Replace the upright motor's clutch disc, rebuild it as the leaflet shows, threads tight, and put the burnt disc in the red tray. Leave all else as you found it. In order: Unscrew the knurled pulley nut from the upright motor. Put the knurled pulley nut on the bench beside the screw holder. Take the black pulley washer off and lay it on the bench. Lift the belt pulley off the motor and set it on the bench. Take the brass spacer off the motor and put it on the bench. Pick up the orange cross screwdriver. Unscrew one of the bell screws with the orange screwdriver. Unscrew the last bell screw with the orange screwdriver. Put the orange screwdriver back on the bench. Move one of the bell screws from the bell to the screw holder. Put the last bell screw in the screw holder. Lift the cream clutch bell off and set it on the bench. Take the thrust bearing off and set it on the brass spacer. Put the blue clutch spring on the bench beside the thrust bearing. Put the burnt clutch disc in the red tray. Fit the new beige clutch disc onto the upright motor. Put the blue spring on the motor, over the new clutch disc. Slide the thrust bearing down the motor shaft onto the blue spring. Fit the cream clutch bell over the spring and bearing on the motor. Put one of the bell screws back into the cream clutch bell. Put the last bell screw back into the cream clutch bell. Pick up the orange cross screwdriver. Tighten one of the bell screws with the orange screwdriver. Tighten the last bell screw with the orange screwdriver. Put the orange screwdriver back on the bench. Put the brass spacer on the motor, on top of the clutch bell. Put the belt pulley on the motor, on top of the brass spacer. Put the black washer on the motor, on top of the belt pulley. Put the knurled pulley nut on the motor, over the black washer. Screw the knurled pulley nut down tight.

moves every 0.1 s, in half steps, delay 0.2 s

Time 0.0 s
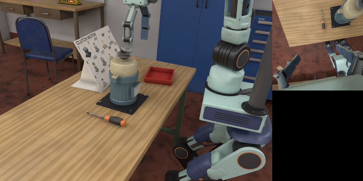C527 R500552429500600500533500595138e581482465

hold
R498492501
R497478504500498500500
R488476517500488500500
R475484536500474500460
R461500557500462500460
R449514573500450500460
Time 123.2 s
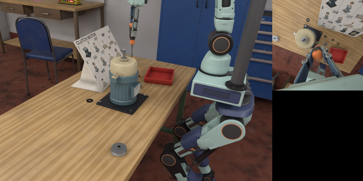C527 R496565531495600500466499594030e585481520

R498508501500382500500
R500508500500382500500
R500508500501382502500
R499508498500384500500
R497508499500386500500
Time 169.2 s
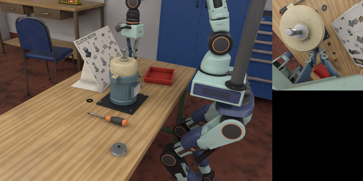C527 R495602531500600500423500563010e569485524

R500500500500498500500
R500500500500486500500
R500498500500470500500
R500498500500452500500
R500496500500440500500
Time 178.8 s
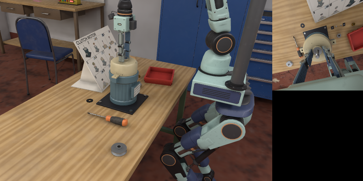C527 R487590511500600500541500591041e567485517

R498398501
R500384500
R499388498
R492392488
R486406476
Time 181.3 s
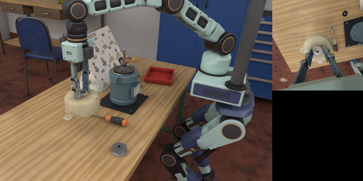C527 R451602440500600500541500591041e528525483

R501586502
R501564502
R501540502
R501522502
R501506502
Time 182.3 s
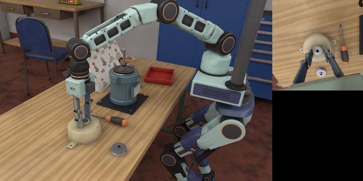C527 R451631441500600500541500591042e524533481

hold
R500490500
R500474500
R503448505
R506420513500498500500
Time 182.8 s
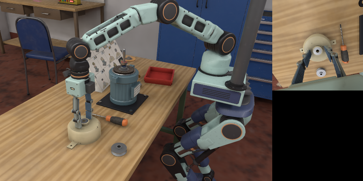C527 R451630441500600500541500591058e524533481

R516404528500496500490
R525408548500492500500
R534420566500488500500
R539430577501488497500
R543438581501486497500
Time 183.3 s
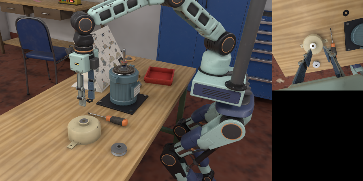C527 R455608449499600500537501593047e530519487

R543442586501486497500
R544442587502486499500
R543442586502486499500
R543440586501486497500
R543440586501488497500
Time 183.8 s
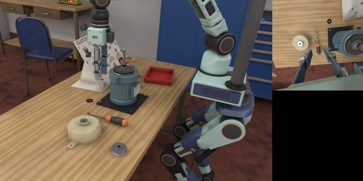C527 R467591472499600500525500597047e544500501

R543442586500488500500
R542442584500486500500
R542442587501486497500
R542444587501486497500
R538464575501488497500
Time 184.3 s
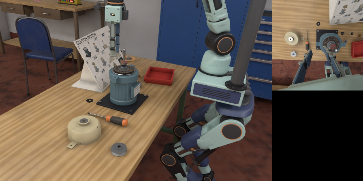C527 R479575495499600499512501599047e562488513

R530496559502490499500
R518538538502494499500
R509574518
R503580505
R500562500
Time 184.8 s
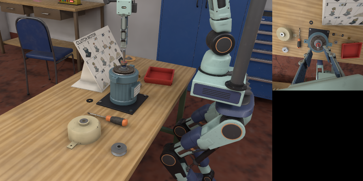C527 R487575511500600499503501600047e572484518

R500536500
hold
R502502499
hold
hold
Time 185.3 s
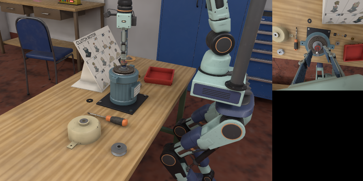C527 R487586511500600500504500600047e568485518

R498514501
R498528501
R500540500
R500544500
R500532500
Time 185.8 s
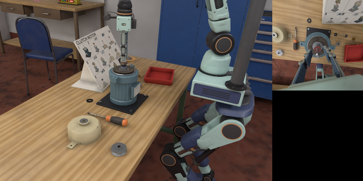C527 R487590511500600500504500600047e567486518

R500516500
R502506499
hold
hold
R500498500500498500460
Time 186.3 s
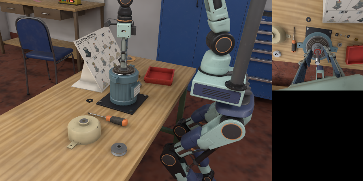C527 R487597511500600500504500600047e564487518

R500498500500498500460
R498500501500500500460
R500500500500500500460
R500500500500500500470
hold
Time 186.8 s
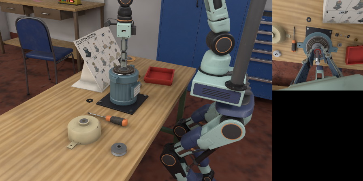C527 R487596511500600500503500600029e565487518

hold
hold
R500490500
R500478500
R500464500
R500456500
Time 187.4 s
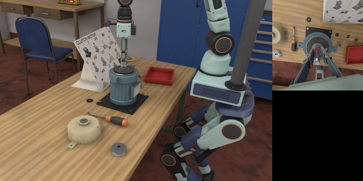C527 R487596511500600500503500600028e565487518

R500456500
R500456500
R500456500
R500448500
R500448500
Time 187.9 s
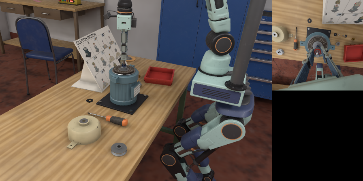C527 R487587511500600500503500600028e568485518

R500452500
R500460500
R500460500
R500462500
hold
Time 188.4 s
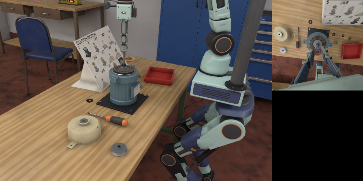C527 R486576511500600500503500600028e571484518

R502498499
hold
hold
R500500500
R500498500
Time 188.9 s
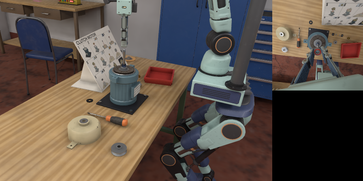C527 R487572511500600500503500600028e572484518

R499486503
R502476508
R506486526
R511508546
R515534568
R519550582
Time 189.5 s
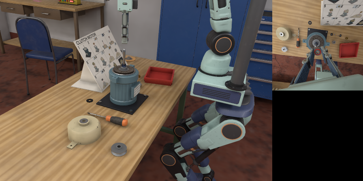C527 R487570515500600500503500600028e573484518

R519556586
R519556586
R522558587
R521560590
R520558588
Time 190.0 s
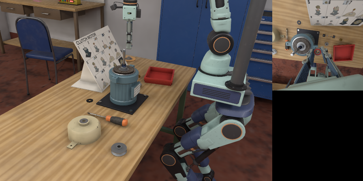C527 R492584537500600499503501600028e574484522

R520556588
R520558588
R521558590
R520558588
R520558588
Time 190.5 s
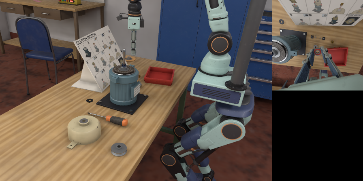C527 R497600562500600499503501600028e567486529

R519564582
R517572572
R513582554
R508586536
R503568516e464528522
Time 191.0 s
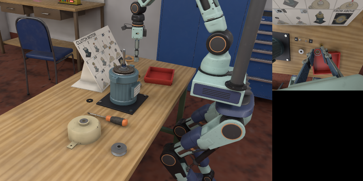C527 R502618584500600499503501600028e558493541

R502544504
R500520500
hold
hold
hold
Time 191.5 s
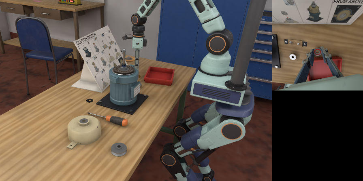C527 R503632587500600500503500600028e550499547

hold
R504508498
R508518498
R515534499
R520546499500502500500
R513546500
